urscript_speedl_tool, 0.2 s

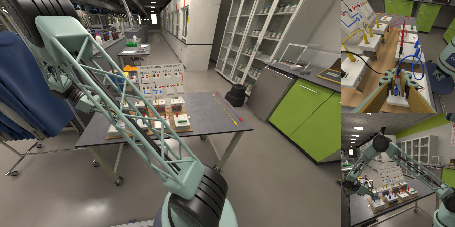R -381 540 631, 71 69 10, 14 1 -99, 12. Base. Camera 645, 0 63 78, 100 0 0

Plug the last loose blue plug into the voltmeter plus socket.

speedl(in_tool([-0.024, 0.004, 0.025, 0.00, 0.00, 0.00]), a=5)
rq_move(255)
set_base([0.000, 0.000, 0.00])
